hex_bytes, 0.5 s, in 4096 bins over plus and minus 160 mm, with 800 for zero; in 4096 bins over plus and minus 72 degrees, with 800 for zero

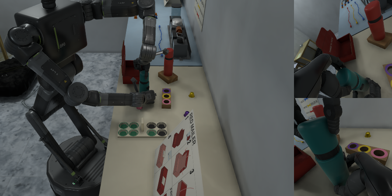R -10 954 1254, -26 65 72, 94 0 35, 51, tips 15 14 124, 24 80 125, 6 79 125, -10 43 56, -22 42 51. L -13 810 1260, 0 100 0, 34 0 -94, 42, tips 15 -18 124, 24 -76 125, 6 -75 125, -10 -42 57, -22 -41 51. Base. Camera 1778, 0 61 79, 100 0 0

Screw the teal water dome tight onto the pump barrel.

8007FA7FD800800800A0E8008008008008008008008008008008008008008008007FD7F98037F67FFD63B7B7FC81380B80A7F68038007F680C8037E87F37FB7F4803800800800
